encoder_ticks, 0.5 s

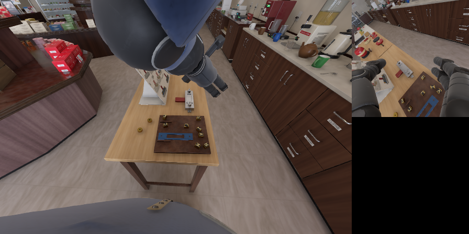R joints 159 -2 -110 141 -74 2 -2, 557 26 1151, 81 -19 -55, -47 -77 -42, 119, tips 0 -74 177, 15 68 178, -15 68 178. Torso joints 554. Camera 130 21 1369, 65 19 -74, 28 -96 0
3860,2021,802,3648,1205,2069,2021,119,0,-74,177,15,68,178,-15,68,178,554

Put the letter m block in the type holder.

3807,2072,811,3657,1262,2122,2417,82,0,-58,177,15,44,178,-15,44,178,554
